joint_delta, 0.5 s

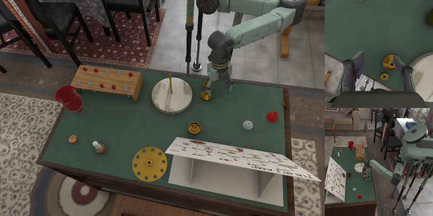R joints -81 100 78 121 85 95 99, 633 165 76, 11 14 -98, 65 -76 -3, 76. Torso joints 607. Base. Camera 1199 203 920, -41 -25 -88, -37 93 -9

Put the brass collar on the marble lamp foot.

R532511500511490502436500
